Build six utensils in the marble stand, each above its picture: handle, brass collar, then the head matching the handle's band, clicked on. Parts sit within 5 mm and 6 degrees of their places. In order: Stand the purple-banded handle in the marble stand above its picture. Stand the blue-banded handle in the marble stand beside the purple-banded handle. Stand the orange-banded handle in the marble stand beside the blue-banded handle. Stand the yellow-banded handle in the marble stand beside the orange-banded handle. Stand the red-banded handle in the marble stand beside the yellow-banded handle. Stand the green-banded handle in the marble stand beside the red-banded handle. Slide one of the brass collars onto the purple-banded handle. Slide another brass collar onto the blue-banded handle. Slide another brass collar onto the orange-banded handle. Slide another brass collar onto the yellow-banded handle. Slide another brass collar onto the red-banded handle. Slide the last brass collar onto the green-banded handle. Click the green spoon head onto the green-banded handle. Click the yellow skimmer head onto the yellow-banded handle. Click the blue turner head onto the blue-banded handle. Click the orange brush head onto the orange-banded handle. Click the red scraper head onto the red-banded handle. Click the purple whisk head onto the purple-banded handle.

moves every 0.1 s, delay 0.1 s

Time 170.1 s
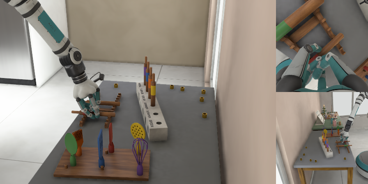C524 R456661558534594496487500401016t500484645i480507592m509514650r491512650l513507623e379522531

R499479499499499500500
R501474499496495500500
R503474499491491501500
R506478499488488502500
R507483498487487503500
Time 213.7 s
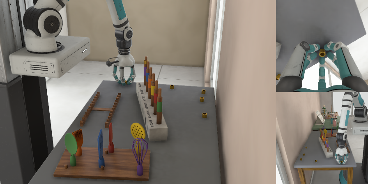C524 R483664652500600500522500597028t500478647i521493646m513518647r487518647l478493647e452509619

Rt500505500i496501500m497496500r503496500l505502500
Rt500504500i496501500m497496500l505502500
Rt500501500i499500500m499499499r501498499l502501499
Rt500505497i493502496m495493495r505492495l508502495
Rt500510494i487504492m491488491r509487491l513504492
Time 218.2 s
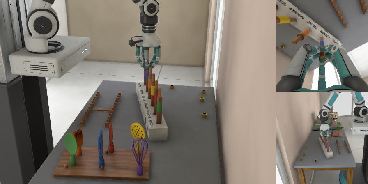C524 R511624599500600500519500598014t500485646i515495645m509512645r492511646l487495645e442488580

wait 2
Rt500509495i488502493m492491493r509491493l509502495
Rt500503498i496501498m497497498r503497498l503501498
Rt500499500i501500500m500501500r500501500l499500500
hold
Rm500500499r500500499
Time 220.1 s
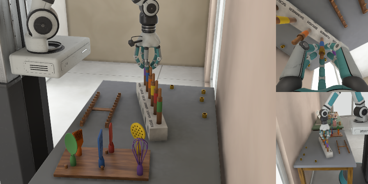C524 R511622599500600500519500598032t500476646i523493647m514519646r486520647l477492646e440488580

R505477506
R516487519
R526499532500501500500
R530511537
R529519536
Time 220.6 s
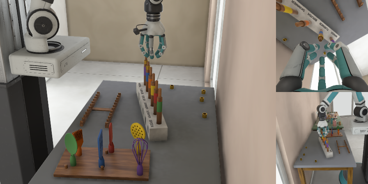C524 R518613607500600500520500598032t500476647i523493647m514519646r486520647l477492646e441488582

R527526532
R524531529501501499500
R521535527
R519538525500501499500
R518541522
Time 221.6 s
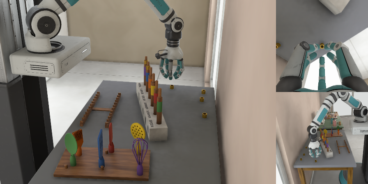C524 R541651636499600500522500598032t500476647i523493647m514519646r486520647l477492646e474519603

R500508501
hold
hold
hold
R499507499
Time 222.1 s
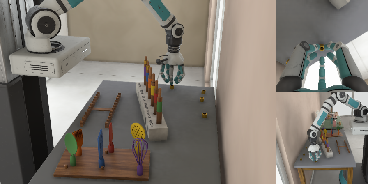C524 R542656637500600500522500598032t500476647i523493647m514519646r486520647l477492646e476523605

R499515498
R499516499
R499513499500501499500
R498507499
hold
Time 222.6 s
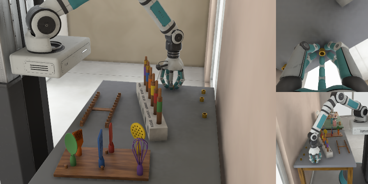C524 R542664637500600500523500597032t500476647i523493647m514519646r486520647l477492646e478527606

hold
hold
Rt500504500i496501500m498498500r502497500l503501500
Rt500506500i495502500m497496500r503496500l506502500
Rt500506500i495502500r503496500l504502500
Rt500506500i495502500m497496500r503496500l504502500
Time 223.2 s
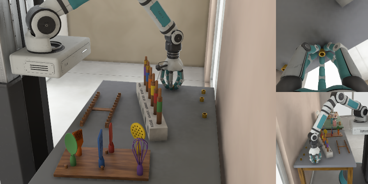C524 R542664637500600500523500597025t500480647i520494647m512517647r488517647l480493647e478527606

Ri495501500m497496500r503496500l504502500
Rt500502499i498500499m499499499r501498499l501500499
Rt500505497i494502497m497495497r504495497l506502497
Rt500507496i491503495m495493496r505493495l508502496
Rt500508496i491503495m495492495r506492495l509503496
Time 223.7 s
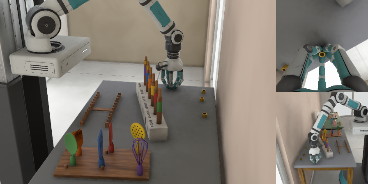C524 R542664637500600500523500597016t500485646i515495646m510513646r490514646l485495645e478527606

Rt500509496i489504494m493491494r507490494l509503495
Rt500508496
Rm494491495r507491494
Rt500507496i491503495m495492495r507492495l508503496
R499494500i491502495r507493495l507502496
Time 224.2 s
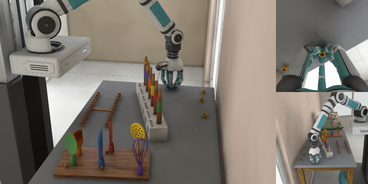C524 R542664637500600500523500597015t500486646i514496646m509513646r490513646l486495645e478527606

R499486499t500506497i492502496m495493496
R497476495l506502497
R494467489500499500500r506493495
R490461483
R488458478t500506497r505493496
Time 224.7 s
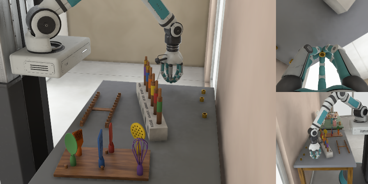C524 R540652634500600500522500598015t500486646i514495646m509513646r491513646l486495645e475520603

R486458474i493502496m495494496
R485459472
R484461470500499501500t500505497m496494496
R483463469
R482466467
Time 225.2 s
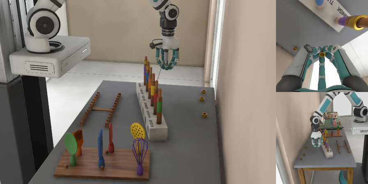C524 R533630619500600501521499598015t500486646i514495646m509513646r490513646l486495645e462502592

R481468465499499500500
R480471463t500507497i491503496m495493496r507492495l508503496
R479475461t500507496i491503495m494492495l508503495
R479480460
R479485460500499500500
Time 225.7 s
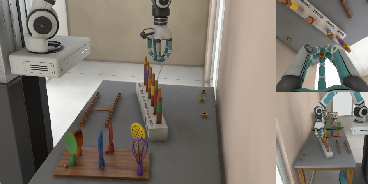C524 R523615599500600500520500598015t500486646i515495646m510513646r491513646l486496645e446490581

R480491464t500506497m494493495l507502496
R483495470t500507497m494492495r507492494l508502496
R487498476
R491500483
R494501490
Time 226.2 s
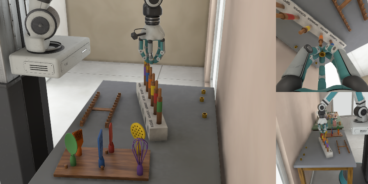C524 R514612582500600500519499598015t500486646i515495646m510513646r491513646l486495645e435486574

Rt500506496i492503495m495493495r506493495l507503496
Rt500506497i492503496m495494496r506493496
Rr505494496l506502496
Rm494493496r506492495l507502496
R499502499i491503495
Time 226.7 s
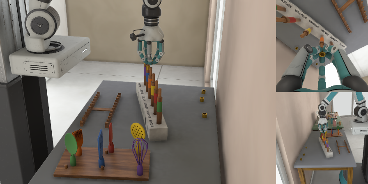C524 R513612581500600500519500598015t500486646i515496646m510513646r491513646l486496645e434485574

R499508498r506493495
R499510498i492502496m495493496
R499509499l506502497
R499511499i493502496r506494496
R499515499t500505497m495494496r505494496
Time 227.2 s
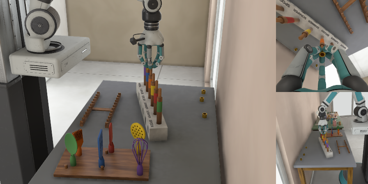C524 R514617580500600500519500598015t500486646i515495646m510513646r491513646l486495645e437486574

R499516499
R498514500
R498509500
Rt500507496i491503495m495493495r506493495l508503495
Rm494492495r507492495
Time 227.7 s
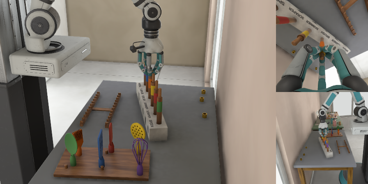C524 R513624580500600500519500598015t500486646i515495646m510513646r491513646l486495645e442488574

hold
Rt500507496i490504494m493491494r507491494l509503495
Rt500504498i495502497m497495497r504495497l504502498
Rt500499500i500499500m500499500r500499500l500500501
Rm500501500r500501500l499500500
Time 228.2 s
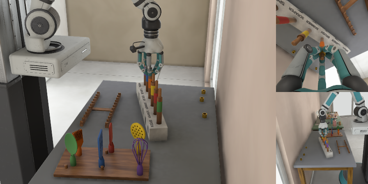C524 R513624580500600500519500598015t500486646i515495646m510513646r491513646l486496645e442488574

Ri501500500m500501500r500501500
Rt500500499r500501499l499500499
R499500499t500499499i501500499m501501499r499501499
Rt500494500i505498500m503504500r497504500l495498500
Rt500492501i506498500m504506500r496505500l493497501
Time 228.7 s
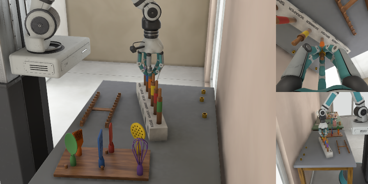C524 R513624580500600500519500598020t500483646i517495646m511515646r489515646l484495645e442488574

Rm503504501l493497502
hold
Ri502499500l499500501
hold
Rr500500501
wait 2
R499487499
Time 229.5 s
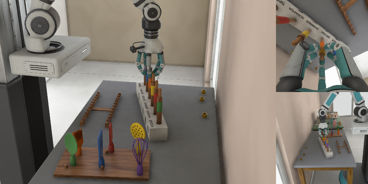C524 R513624580500600500519500598033t500476647i523492646m514520647r486520647l477493647e442488574

R500475500l499500500
R501472501
R505476503
R519485512500502501500
R533495521500504501500
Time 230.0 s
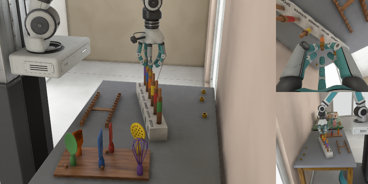C524 R515613581501600500519500598032t500476647i523492646m514520647r486520647l477493647e436486574

R540504525500505500500
R541509525500505499500
R540514524501505499500
R539517524501506499500
R538521524500506500500
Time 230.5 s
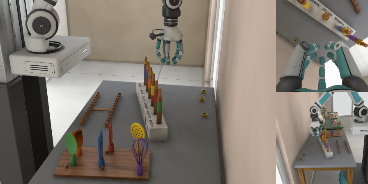C524 R536616594500600500528500596032t500476647i523492646m514520647r486520647l476493647e454495580

R537524523500506500500
R535526522501506499500
R534528521501506498500
R533530521500505499500
R532532520500505499500
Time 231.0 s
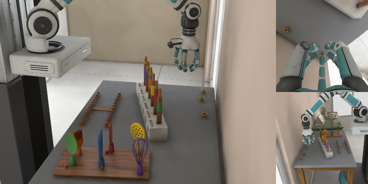C524 R557630608499600500539500592032t500476647i523492646m514520647r486520647l476493647e473512588

R531533519501506499500
R530534518501506499500
R527532517500505499500
R522529514500504499500
R516521510500503499500
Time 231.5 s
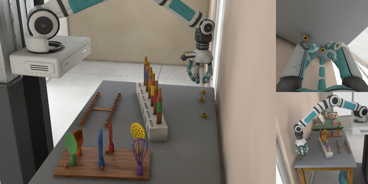C524 R574649619499600500548501587032t500476647i523492646m514520647r486520647l476493647e488537594

R510514506501502499500
R504506502
hold
R499498499
hold
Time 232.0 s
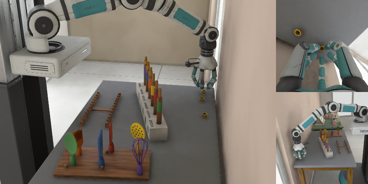C524 R579656623500600500551500586032t500476647i523492646m514520647r486520647l476493647e491548596

R499500499
R499507499
R499514498
R499516499
R499513499
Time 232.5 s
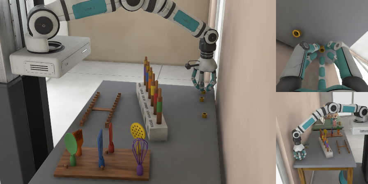C524 R579660622500600500551500586032t500476647i523492646m514520647r486520647l476493647e492551596

R498507499
hold
hold
Rt500502500i499500501m499498500r501498500l502500500
R499499500t500505500i496501501m497496500r503495500l505501500
Rt500505500i495502500m497496500
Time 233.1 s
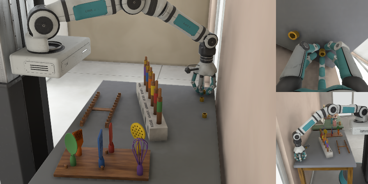C524 R579664622500600500551500586032t500476647i523492646m514519647r486520647l477493647e492553596

Rt500505500i494502500m496496500r503495500l505502500
Rt500505500i494502500m496496500r503495500l505502500
Rt500501499i499501499m499499499r501498499l501501499
Rt500505497i492503496m495493496r505493496l508502496
Rt500508496i489504493m493490493r508490493l511503494
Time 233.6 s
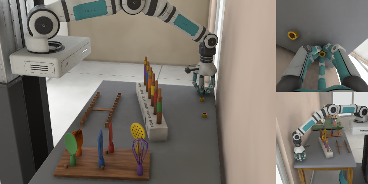C524 R579664622500600500551500586018t500483647i516495647m510514647r490513647l483495647e492554596

Rt500511494i485505491m491487491r510487491l515505492
Rt500514493i482506489m489484489r512485489l517506490
Rt500513493m490485490r511485489l517505490
Ri483506490l516504490
Rt500511494i484506491m491486491r510486490l516503491
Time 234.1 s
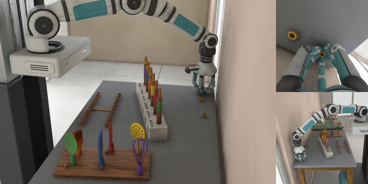C524 R579664622500600500551500586013t500485646i514495645m508512646r492512646l486496645e492554596

R499497499i485505491m491487491r509487491l514503492
R498491498t500510494i486505491r508488491
R495483496m492488492r508488492l513503492
R488475489500501500500t500510495i487505492m493489493r508489493l513502493
R480469482500502500500
